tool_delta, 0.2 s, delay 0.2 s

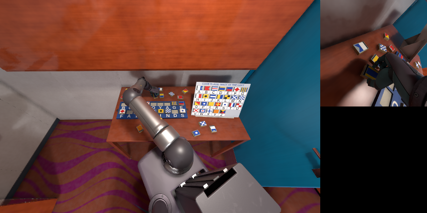R -47 800 727, 0 100 0, 96 0 29, 23, tips 15 20 124, 16 72 125, 6 44 65, -10 41 58, -21 41 53. Base. Camera 832, 0 81 59, 100 0 0

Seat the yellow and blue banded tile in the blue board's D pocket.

R453525451500498470485t501513497i501486497m500501498r499501498l500501499 B500500500
